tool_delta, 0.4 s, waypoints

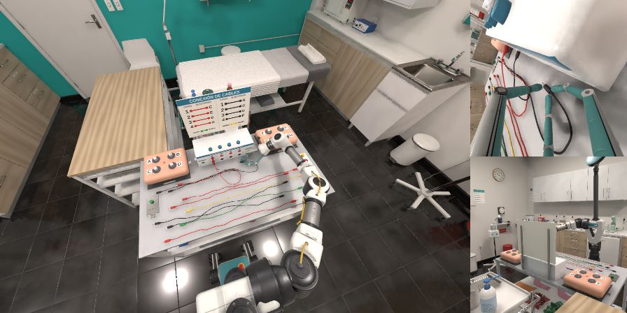R 60 950 582, -76 64 -14, 63 77 13, 20, tips 0 -22 199, 11 6 199, -12 6 199. Base. Camera 969, 0 84 55, 100 0 0

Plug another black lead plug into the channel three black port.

R500504504500500500501t500500500i500500500m501501501 B500500500
